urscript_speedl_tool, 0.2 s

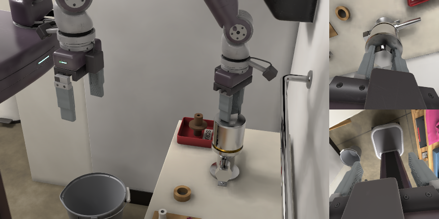R -159 440 744, 0 100 0, -40 0 -92, 94. L 170 566 913, 1 100 -1, 67 0 75, 36. Camera 758, 1 52 85, 100 -1 0

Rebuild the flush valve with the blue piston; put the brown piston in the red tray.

speedl(in_tool([0.000, -0.002, 0.000, 0.00, 0.00, 0.00]), a=5) # right
rq_move(0) # right
speedl(in_tool([0.000, 0.000, 0.000, 0.02, 0.00, 1.86]), a=5) # left
rq_move(255) # left
